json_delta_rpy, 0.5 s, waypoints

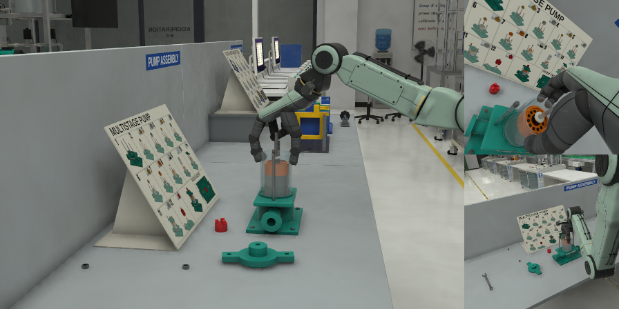R 575 -159 165, 0 -1 -100, 94 -34 0, 67, tips 20 12 149, 31 99 150, 8 98 150, -13 51 67. Base. Camera 436 1216 448, 17 -96 -20, -98 -17 -1

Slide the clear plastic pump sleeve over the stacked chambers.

{"arm": {"position": {"x": -0.1, "y": -0.1, "z": -2.5}, "rotation": {"roll": 0.0, "pitch": -0.1, "yaw": 0.0}, "grip": 0.62, "thumb": {"thumb_x": -0.2, "thumb_y": -2.7, "thumb_z": 0.0}, "index": {"index_x": 0.2, "index_y": 2.1, "index_z": 0.1}, "middle": {"middle_x": -0.1, "middle_y": 2.1, "middle_z": 0.2}, "ring": {"ring_x": 0.0, "ring_y": -0.8, "ring_z": 0.5}}, "base": {"forward": -0.1, "left": 0.0, "turn_left": 0.0}}
